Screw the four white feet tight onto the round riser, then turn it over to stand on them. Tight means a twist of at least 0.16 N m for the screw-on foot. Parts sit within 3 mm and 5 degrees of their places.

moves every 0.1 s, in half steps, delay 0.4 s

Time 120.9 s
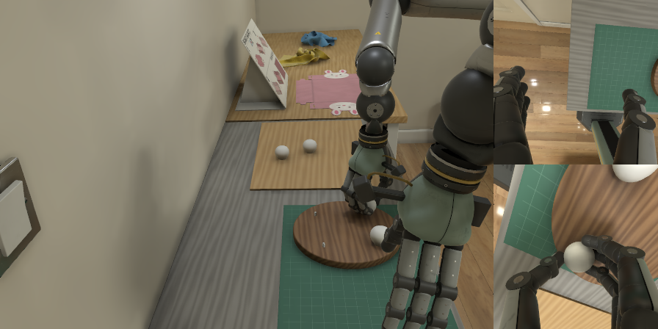C527 R560645473500600500413500451034t500478644i523516644m500530647r477517645e583543537 L538601358475597503511499599126t500576645i523426647m500426647r477426647e605517303

Rt500499500i500501500m500500501r500501500
R503498503m500501500
R503496503t500499500i500501500r500501500
R503492503i500501500m500500499
R503476503t500497500i500503500m500502499r500503500
R501460504500494500500t500492500i500511501m500506499r500510500e504466505
R500444515500454500500t500489500i500518501m500509499r500515500e509434503
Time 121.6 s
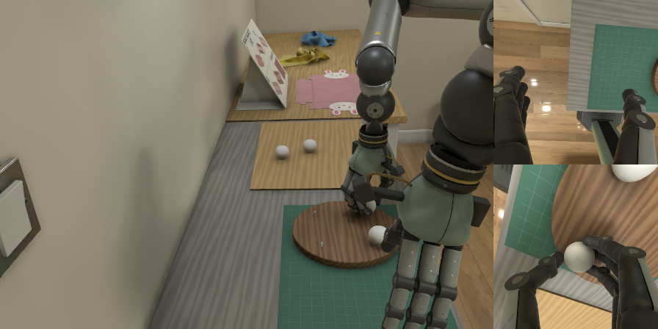C527 R560645473500600500411500454039t500476644i523518645m500532648r477519645e583543537 L538601358475597503511499599126t500576645i523426647m500426647r477426647e605517303

R497440530500414500500t500491501i500514502m500505500r500512501e520438517
R490456557500396500500t500494501i500507501m500501500
R483478582500394500500
R480494592502398499500m500497500
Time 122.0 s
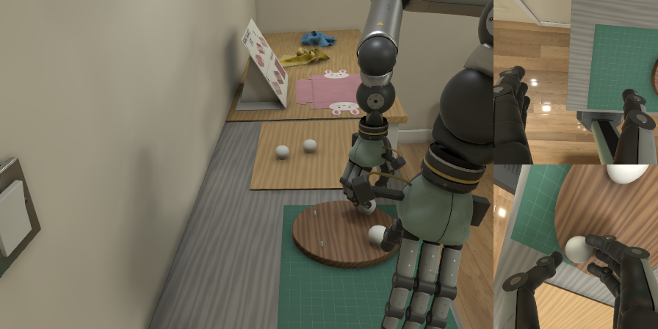C527 R559639474500600500414500449047t500472644i523524645m500536647r477525645e583540537 L538601358475597503511499599126t500576645i523426647m500426647r477426647e605517303

R479498594502398501500m500497500e537486539
R480500592502400501500t500499500m500496500e535484533
R481498589501400502500e534486529
R481498589500398500500i500501500
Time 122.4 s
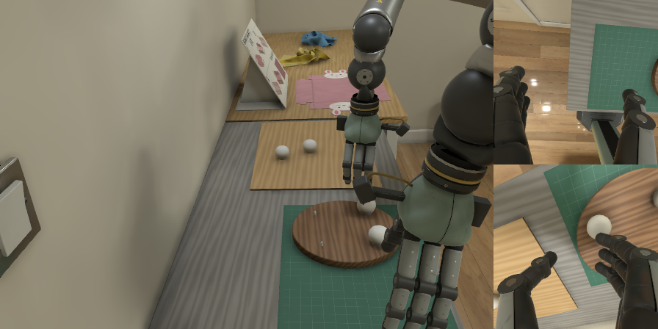C527 R557632487500600499473499404057t500465645i523534646m500539647r477534646e590530545 L538601358475597503511499599126t500576645i523426647m500426647r477426647e605517303

R483498589502400501500
R482500591502398501500
R482500591502398501500e521488513
R479500594501396502500e517484507
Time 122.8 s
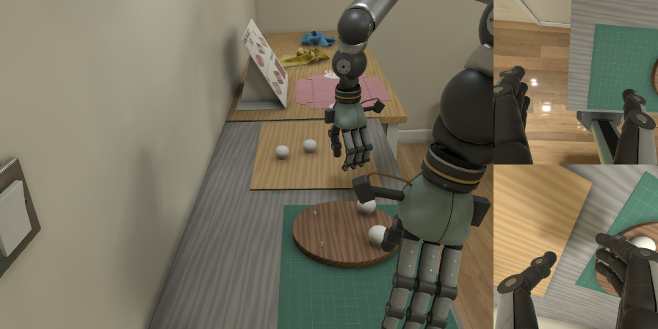C527 R552632505500600500537500407054t500464645i523534646m500536647r477534646e599527553 L538601358475597503511499599126t500576645i523426647m500426647r477426647e605517303

R479498594501394502500e512486505
R481498594502394501500e506486500
R482500591502396501500
R480500592502392501500
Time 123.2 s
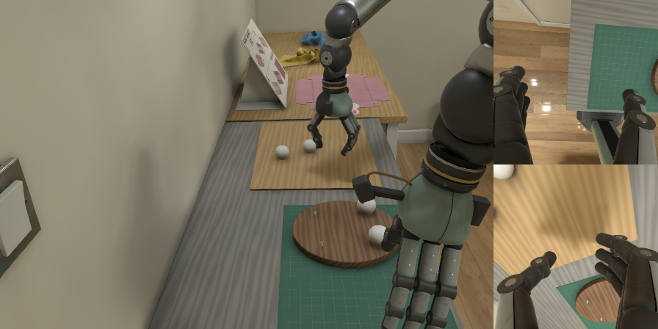C527 R548632527500600500594500467054t500464645i523535646m500535647r477534646e605525558 L538601359475597503511499599126t500576645i523426647m500426647r477426647e605517303

R482506585501392502500
R485512574501392502500e490522501
R489516560502388501500e492538507
R494516542502396501500e495544510
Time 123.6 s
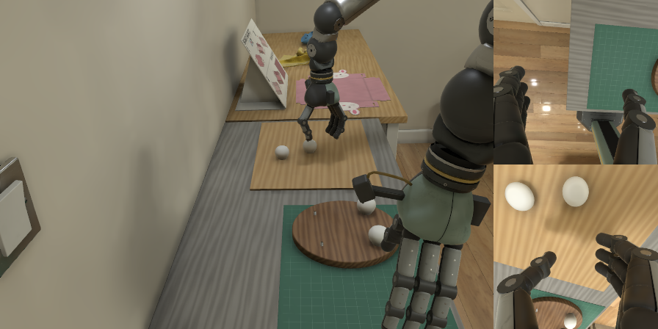C527 R543632548500600499590500544054t500464645i523535646m500535647r477534646e608522559 L538601359475597503511500599126t500576645i523426647m500426647r477426647e605517303

R498510521501434502500e498530507
hold
hold
hold
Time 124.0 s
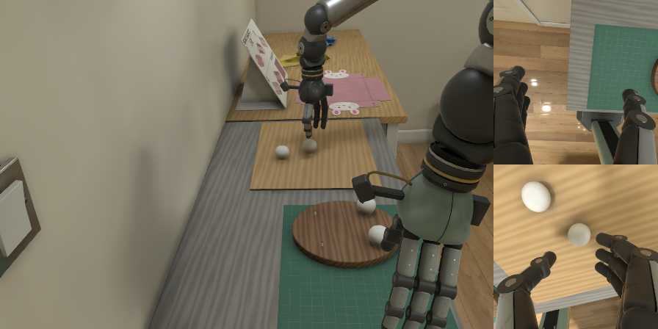C527 R539635562500600499530500595054t500464645i523535646m500535647r477534646e607525559 L538601359475597503511500599126t500576645i523426647m500426647r477426647e605517303

hold
hold
hold
R501498498
